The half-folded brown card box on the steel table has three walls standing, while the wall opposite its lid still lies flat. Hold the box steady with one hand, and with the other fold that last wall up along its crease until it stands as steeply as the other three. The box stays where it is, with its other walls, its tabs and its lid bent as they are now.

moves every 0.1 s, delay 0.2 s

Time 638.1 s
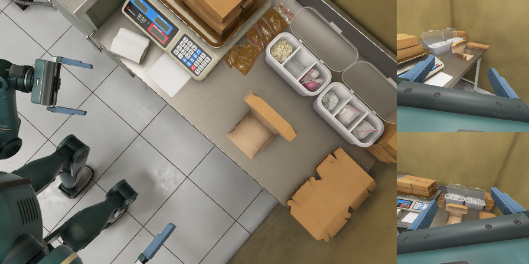C585 R503647210561507579575464445110e477708130 L432703292598507483482523404110e348755262

hold
R500503500 L500503500
R500509500e500510500 L500509500e500509500
R500517500e500517500 L500517500e500518500
R500523500e499523500 L500523500e499522499
R500524500e498525501 L500524500e498521498
R500523500e499524501 L500523500e498521498
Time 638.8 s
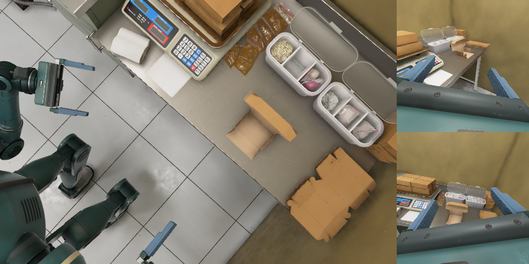C585 R503654210561508579575464445110e477715130 L432710292598507483482523404110e347761261

R500520500e500520500 L500521500e500520500
R500514500e503513499 L500515500e503519504
R500506500e503505498 Le504512505
L500501500
hold
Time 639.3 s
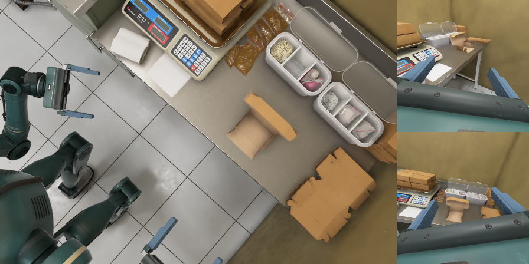C585 R503663210561507579575464445110e477724130 L432719292598507483482523404110e348771262

R500501500
hold
R501503501500500501460
R507513506498501503460
R514524512495501506460
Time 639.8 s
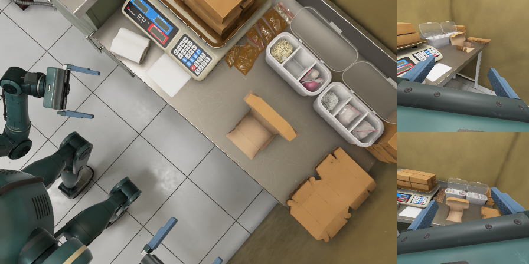C585 R503663211561508579575464445108e477724130 L432719292598507483482523404110e348771262

R521536517493502509460
R525543520492502512460
R527547522491502513460
R527548522491503513460
R526549522491503513460
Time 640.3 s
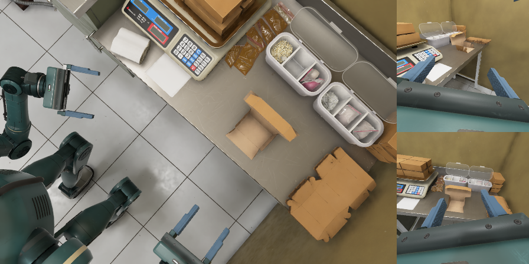C585 R514683220561529574579471447063e476722128 L432719292598507483482523404110e348771262

R526549523491503513465
R527549523491503513500
R527548523491502513500
R526549522491502513500
R526549522491503513500e516418525
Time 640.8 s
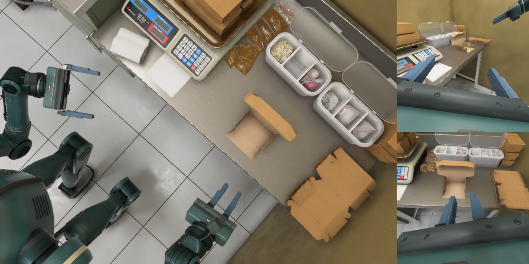C585 R529711233554555564582481447019e482703128 L432719292598507483482523404110e348771262

R524545520491503512500e516430539
R521540520492502511500e516454546
R516530515495502509500e512474538
R510520511497501506500e509488529
R505509506498500503500
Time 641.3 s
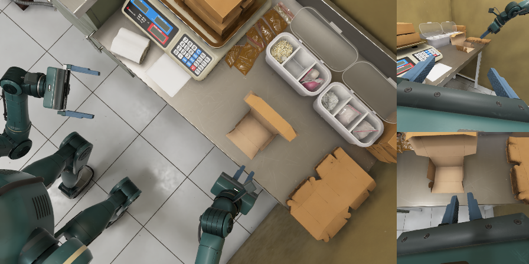C585 R541734243543574551583490445019e490672147 L432719292598507483482523404110e348771262

hold
R500499501
hold
R501501501
R503507503
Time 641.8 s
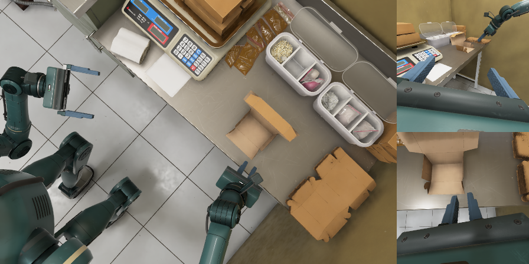C585 R542736244541576550583491445019e491670151 L432719292598507483482523404110e348771262

R505514505
R507520508
R509523510
R509523512
R509521511
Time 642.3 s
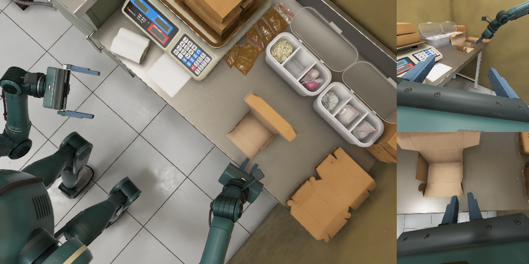C585 R545744248541576550583491445019e494671158 L432719292598507483482523404110e348771262

R507515509
R505509506
R503504503
hold
R500500500
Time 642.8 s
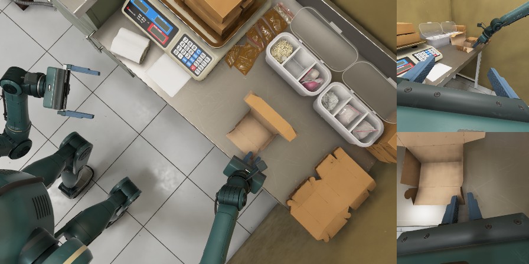C585 R549752252541576550583491445019e496673166 L432719292598507483482523404110e348771262

hold
R500500500500500500481
hold
hold
hold
hold
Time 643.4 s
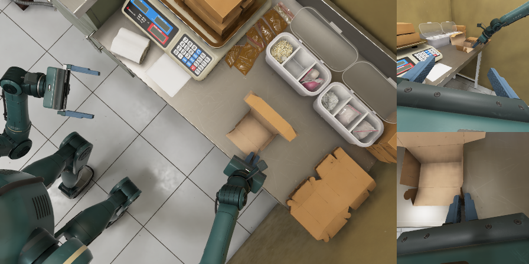C585 R549752252541576550583491445001e496673166 L432719292598507483482523404110e348771262

hold
R500500499499500501500
R501499500495500505500
R502498501491500508500
R501497502489500510500
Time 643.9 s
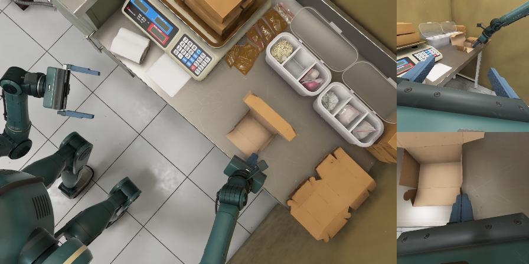C585 R549751252539579547583492445000e496672167 L432719292598507483482523404110e348771262

R501497501488500512500
R501497502488500512500
R502498502488500511500
R502498502488500511500
R501499502488500511500e498502538
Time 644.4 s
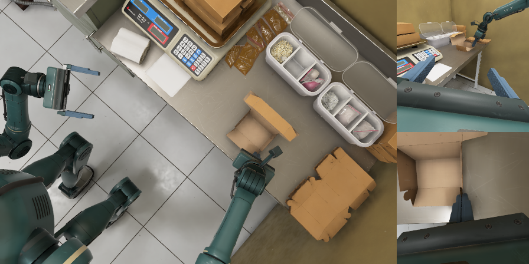C585 R550749253521594528584497446000e497673179 L432719292598507483482523404110e348771262

R501500501489500510500e493497542
R501500501492500507500e491495537
hold
hold
hold
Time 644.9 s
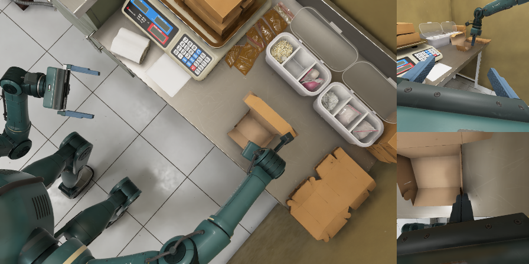C585 R550748254506599513585502447000e494672197 L432719292598507483482523404110e348771262

R500497499500500500513 L515500495499500502460
R500492498 L532499490499500505460e520495510
R500486498501500499500 L545498485498501508460e527491518
R499482499503499498500 L553498482497501509460e535487518
R498483506506497496500 L558497480497501510460e543483511
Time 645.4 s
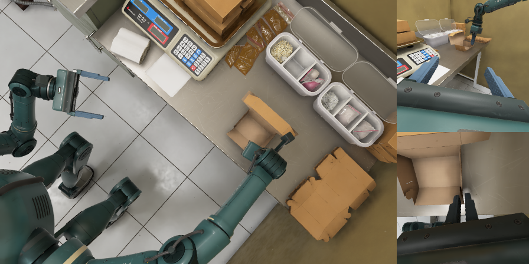C585 R550745253507599514585502447013e494670195 L444718289598513482480520404087e355769266

R496487515510495494500 L559497479498500510460e542479514
R493493524512494493500 L559497480498500510460e540476515
R493501528514494492500 L558498480497500510460e543473508
R497509528513494493500 L559498479497501510460e545469501
R501515525512495494500 L559497479497501510460e541464508
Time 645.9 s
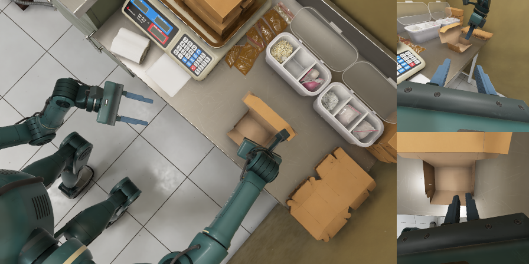C585 R547740263516593533589501455013e493666189 L476717278593530480476511404042e378757273

R505520519509496495500 L559497479497500510467e537459513
R508522512506497496500 L558498479497500509500e534453517
R507520508504498498500e502512510 L554503481498500507500e529454512
R504518506e498503515 L548509485498500505500e524458506
R502512503501499499500e497499514 L536512489499500503500e517468502
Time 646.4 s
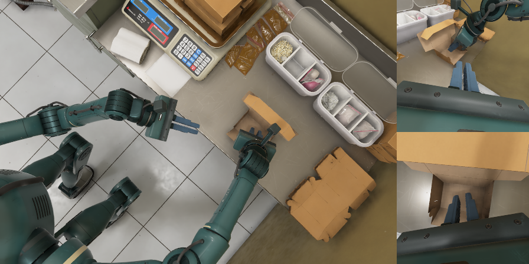C585 R550750272520586547592500461013e496673191 L508717267586545477474502404000e398734279

R501508500e497498509 L524512494e510479501
R501505499e499500504 L512507497
Re500501502
hold
hold
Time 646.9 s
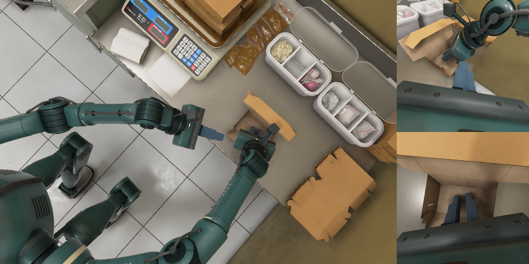C585 R550752273521585549593499462013e495672195 L519721264585547477473500404000e403724279

hold
hold
L501501501
L502501501
hold
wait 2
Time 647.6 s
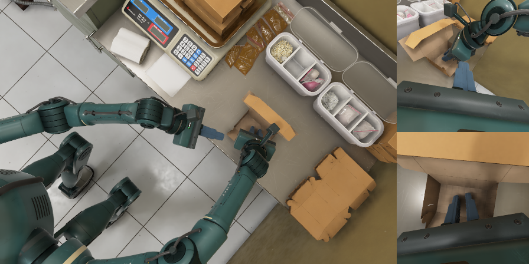C585 R550752273521585549593499462013e494672195 L519721264585547477473500404000e403724279

L501502500
Re500503500 L501504500e500503501
R501504499e499505500 L500507501e500507501
Re499506499 L500510501e500510501
Re498507499 L501513500e500512500
Re498508498 L501516500e500515500
Re497510498 L501518500e500517500
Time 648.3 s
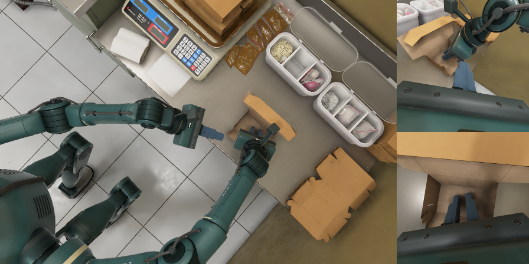C585 R550752273521585549593499462013e494674195 L519725264585547477473500404000e403728279

Re497511498 L501519501e500519500
Re497512498 L500520501e500520500
Re497512498 L500521500e500520500
Re497512498 L501521500e500520500
Re497513498 L501520500e500520500
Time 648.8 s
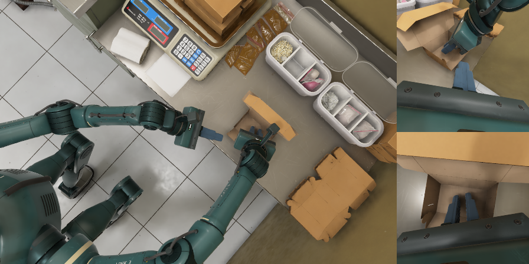C585 R550752273520585549593499462013e492679193 L519735264585547477473500404000e403739279

Re497512498 L500518500e500519500
Re497511499 L500516500e500516500
R500505499e498510499 L501515500e500514500
Re499508500 L501512500e500511500
L500508500e500508500
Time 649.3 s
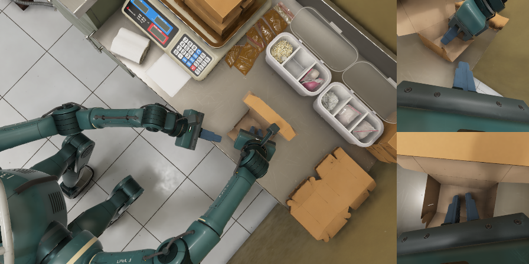C585 R550752273521585549593499462013e490685192 L520745264585547477473500404000e403748280

L500505500
hold
hold
hold
L505506499e502496501
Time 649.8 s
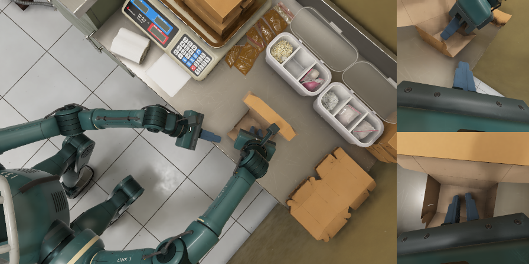C585 R550752273521585549593499462013e490686192 L520748264585547477473500404000e403751279

L510510499e504493499
L509508499499501500500e504493498
L507506499e503493500
L509503501e504486503
L511501504e505480505
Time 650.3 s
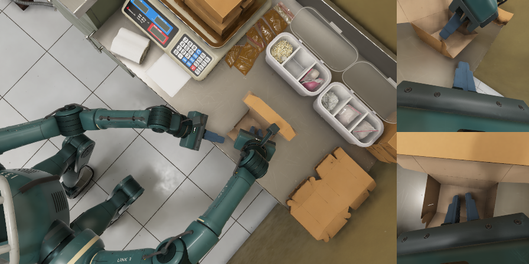C585 R550752273521585549593499462013e490686192 L523751263585547476473499404000e405747279

L511497507499500498500e503484503
L509494509499500495500e502493501
L508493507498500493500e500498501
L508494507498500493500e500498500
L508496508498500493500e500497500
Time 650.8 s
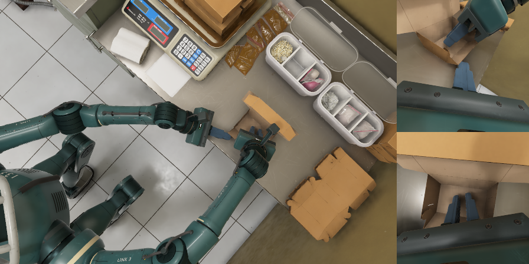C585 R550752273521585549593499462013e490686192 L528749267588541475472499404000e406741281

L507497507498499494500e500497501
L505499506499499496500e500498501
hold
hold
hold
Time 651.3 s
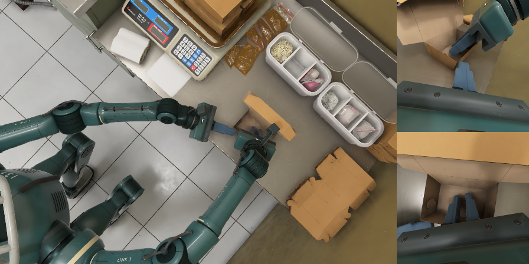C585 R550752273521585549593499462013e490686192 L531747269591532474473500404000e407740281

R500499498 L495500499
R499492497e502501493 L489499496
R497481493e502498484 L484496496
R495472488e498491480 L481492497
R494466485e495487479 L479490500
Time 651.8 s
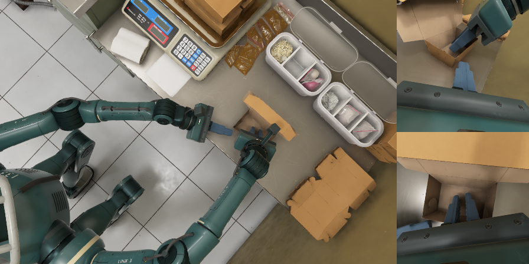C585 R550749271520585548593500462013e491686189 L527747268591532474473500404000e403744286

R493467484e496489479 L480489502
R496479490e498495486 L488492502
R499493497
L500501500
hold
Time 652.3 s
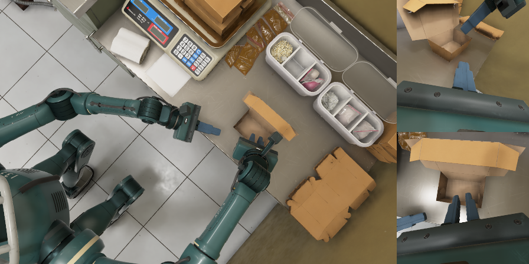C585 R547736265520585548593500462013e489682180 L519742269591532474473499404000e398747292

R498498499500500500531 L498498500500500500533
R491485491 L488489503e496512498
R484471482 L476478506e493520497
R482468480 L473476508e492518498
R485475483 L479481508e495511499
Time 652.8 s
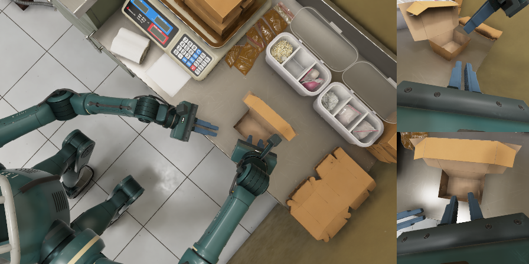C585 R544729261520585549593500462031e487678175 L514737270591532474473499404017e396752292

R492487491 L489490504e498505499
R497496497 L496497501
hold
hold
hold
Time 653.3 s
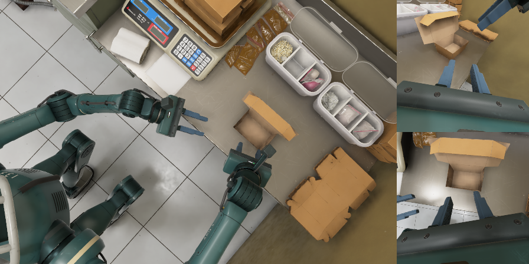C585 R540722257520585548593500462044e484675169 L508732272591532474473500404033e395755292

hold
hold
L500499499
hold
hold
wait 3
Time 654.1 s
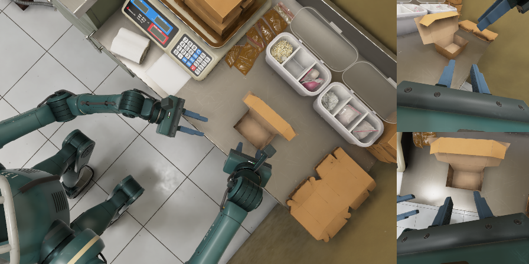C585 R540722257520585548593500462044e484675169 L508732272591532474473500404033e395755292

hold
hold
hold
hold
hold
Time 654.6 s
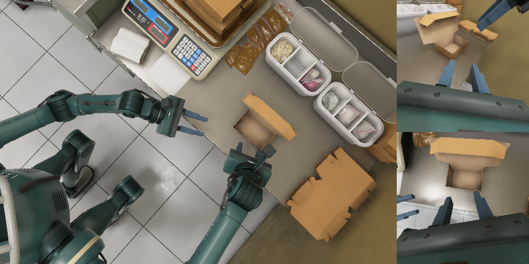C585 R540722257520585548593500462044e484675169 L508732272591532474473500404033e395755292

done
